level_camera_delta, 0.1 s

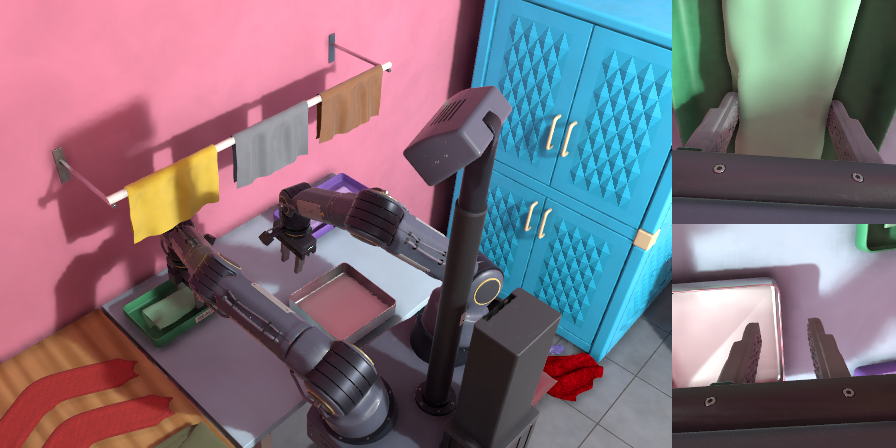R -92 1179 1236, -9 99 11, -70 -14 70, 39. L -370 1328 1260, 0 100 0, 70 0 -71, 72. Base. Camera 1351, 1 65 76, 100 -2 0

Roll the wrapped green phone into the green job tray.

R500500500 L500501500500500500494 B500500500
